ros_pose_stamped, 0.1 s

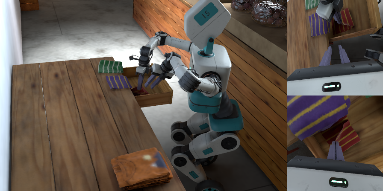R 453 -59 748, 10 4 -99, -29 -95 -7, 2. L 387 110 870, 47 -25 -85, -86 -35 -37, 31. Base. Camera 375 1807 1864, 2 -85 -53, -100 -6 6
right_pose: {position: {x: 0.4530, y: -0.0589, z: 0.7483}, orientation: {x: -0.987, y: 0.149, z: -0.047, w: 0.027}}
right_gripper: {position: 0.0019}
left_pose: {position: {x: 0.3874, y: 0.1103, z: 0.8702}, orientation: {x: -0.774, y: 0.570, z: -0.273, w: 0.040}}
left_gripper: {position: 0.0305}
base: {forward: 0.0000, left: 0.0000, turn_left: 0.000}

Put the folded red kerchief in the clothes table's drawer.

right_pose: {position: {x: 0.4587, y: -0.0433, z: 0.7412}, orientation: {x: -0.985, y: 0.149, z: -0.071, w: 0.043}}
right_gripper: {position: 0.0026}
left_pose: {position: {x: 0.3877, y: 0.1101, z: 0.8700}, orientation: {x: -0.774, y: 0.570, z: -0.274, w: 0.040}}
base: {forward: -0.0001, left: 0.0000, turn_left: 0.000}
